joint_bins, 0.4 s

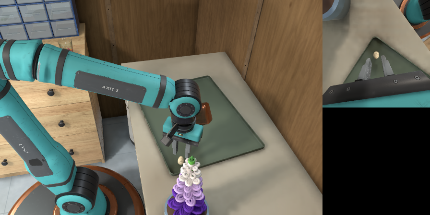R joints 23 -20 129 0 71 -68, 406 -142 60, 0 0 -100, -71 70 0, 29. Camera 129 -660 785, 28 68 -67, 93 -38 -1

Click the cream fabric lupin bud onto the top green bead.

128 131 137 128 116 128 66
